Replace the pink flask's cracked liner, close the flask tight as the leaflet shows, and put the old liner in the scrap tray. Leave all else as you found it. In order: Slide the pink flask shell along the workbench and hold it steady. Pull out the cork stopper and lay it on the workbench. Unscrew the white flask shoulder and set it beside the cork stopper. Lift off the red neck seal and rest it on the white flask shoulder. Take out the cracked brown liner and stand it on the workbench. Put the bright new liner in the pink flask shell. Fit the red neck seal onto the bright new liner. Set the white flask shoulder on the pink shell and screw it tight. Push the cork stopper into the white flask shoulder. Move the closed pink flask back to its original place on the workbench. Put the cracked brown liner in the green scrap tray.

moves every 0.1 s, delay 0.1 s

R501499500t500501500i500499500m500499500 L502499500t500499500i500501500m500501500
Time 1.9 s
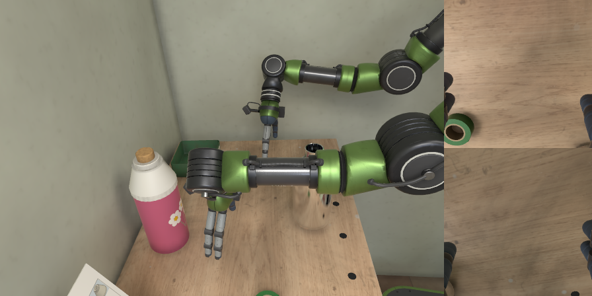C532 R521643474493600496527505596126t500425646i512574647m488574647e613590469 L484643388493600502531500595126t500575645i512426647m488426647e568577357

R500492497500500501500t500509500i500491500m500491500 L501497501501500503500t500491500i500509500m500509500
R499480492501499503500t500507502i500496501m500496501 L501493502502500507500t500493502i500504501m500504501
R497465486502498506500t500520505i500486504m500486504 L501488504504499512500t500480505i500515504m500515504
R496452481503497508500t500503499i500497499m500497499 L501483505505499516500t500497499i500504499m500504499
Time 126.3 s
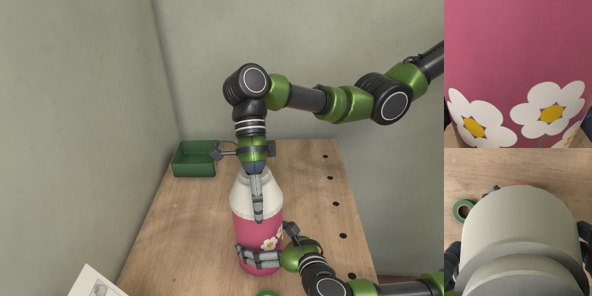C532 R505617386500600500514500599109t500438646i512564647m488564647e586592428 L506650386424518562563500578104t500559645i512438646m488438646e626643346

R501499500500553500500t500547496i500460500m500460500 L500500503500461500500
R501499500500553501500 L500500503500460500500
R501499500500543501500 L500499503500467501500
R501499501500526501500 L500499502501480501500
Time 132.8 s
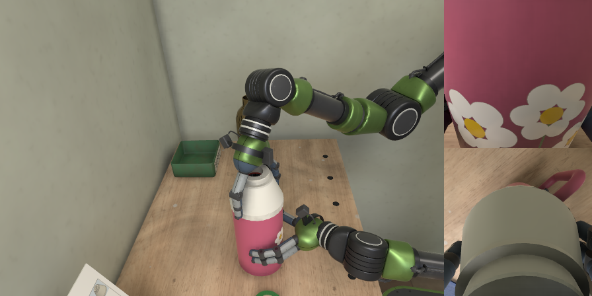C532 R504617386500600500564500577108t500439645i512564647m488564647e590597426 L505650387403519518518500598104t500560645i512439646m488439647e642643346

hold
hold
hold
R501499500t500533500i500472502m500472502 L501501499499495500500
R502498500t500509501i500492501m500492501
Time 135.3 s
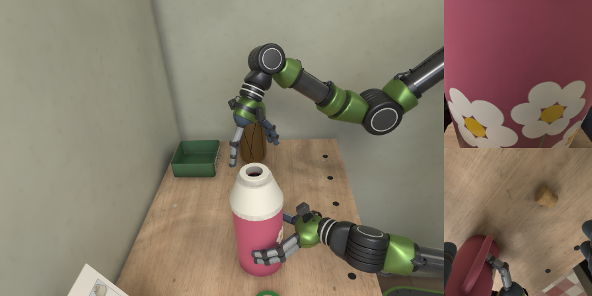C532 R511624436503600495576501564126t500426646i512573647m488573646e596613452 L505650386402518510510500599104t500559645i512438646m488438647e643643346

R542544523503486502500
R541542520503485502500
R534534516503486502500
R525525511502489501500
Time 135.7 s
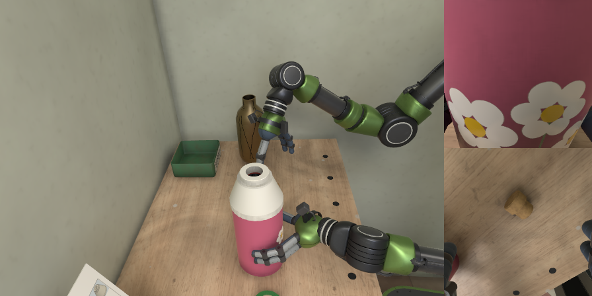C532 R525639443501600499564500577126t500426646i512573647m488573646e611626455 L505650386402518510510500599104t500559645i512438646m488438647e643643346

R514513506501494501500
hold
hold
hold
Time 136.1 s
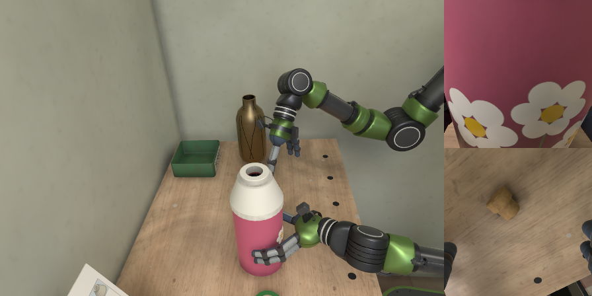C532 R528642445500600500560500580126t500426646i512573647m488573646e614628456 L505650387402518510511500599104t500559645i512438646m488438647e643643346

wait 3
R500499499
hold
hold
R501500500
hold
hold
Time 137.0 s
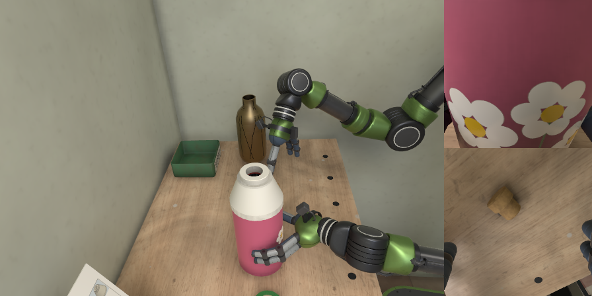C532 R528642445500600500560500580126t500426646i512573647m488573646e614628456 L505650387402518510511500599104t500559645i512438646m488438647e643643346

R492499502500499500500t500503501i500498501m500497501
R484499503t500510504i500492503m500492503
R479499504500499500500t500504501i500497501m500496501
R482500503500499500500t500510503i500492502m500492502
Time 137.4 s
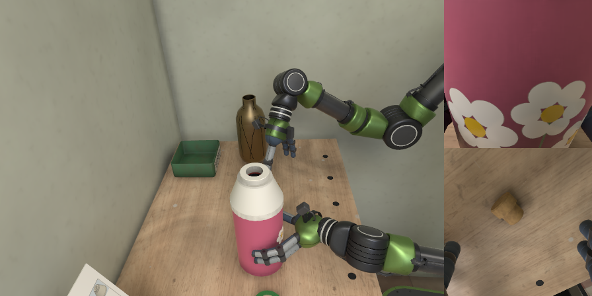C532 R523642446500600500559500580119t500432648i512568648m488568648e610625456 L505650387402518510511500599104t500559645i512438646m488438647e643643346

R489499502t500517503i500487503m500487503
R496499501t500495497i500503498m500504498
Rt500497498i500502499m500501499
Rt500487496i500509497m500509497
